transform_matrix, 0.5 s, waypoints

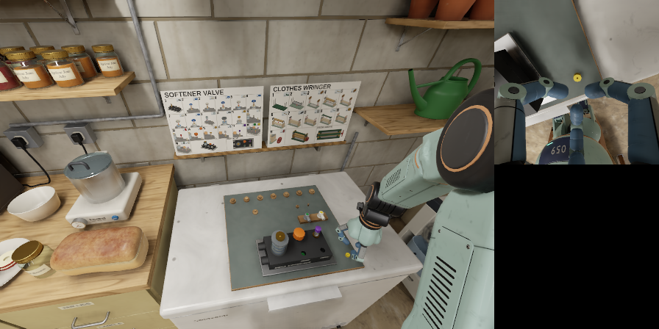R 334 -206 67, 0 0 -100, -82 -58 0, 25, tips 0 -20 133, 18 10 133, -18 10 132. Base. Camera 56 196 704, 77 -12 -63, -15 -99 0
matrix: 0.577 -0.816 -0.001 0.334 -0.816 -0.577 0.005 -0.206 -0.005 -0.002 -1.000 0.067; gripper: 0.025; thumb: 0.000 -0.020 0.133; index: 0.018 0.010 0.133; middle: -0.018 0.010 0.132
base: 0.000 0.000 0.000

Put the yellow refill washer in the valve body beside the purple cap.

matrix: 0.578 -0.816 0.001 0.334 -0.816 -0.578 -0.002 -0.207 0.002 0.001 -1.000 0.018; gripper: 0.024; middle: -0.017 0.010 0.132
